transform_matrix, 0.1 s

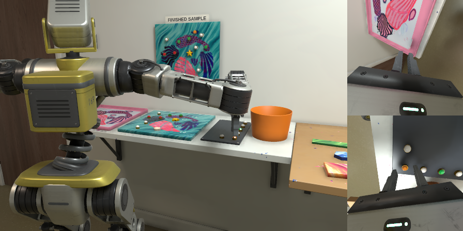R 241 -541 45, 1 0 -100, 100 1 1, 42. L 444 282 131, 54 -20 -82, -77 28 -57, 14. Base. Camera -869 -394 416, 96 8 -27, 8 -100 -2
right matrix: -0.015 1.000 0.006 0.241 1.000 0.015 0.003 -0.541 0.003 0.006 -1.000 0.045; gripper: 0.042
left matrix: -0.339 -0.771 0.539 0.444 -0.941 0.276 -0.197 0.282 0.003 -0.574 -0.819 0.131; gripper: 0.014
base: 0.000 0.000 0.000

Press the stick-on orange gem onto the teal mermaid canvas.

right matrix: -0.015 1.000 0.005 0.242 1.000 0.015 0.001 -0.542 0.001 0.005 -1.000 0.041
left matrix: -0.340 -0.771 0.539 0.445 -0.941 0.277 -0.197 0.282 0.002 -0.574 -0.819 0.131
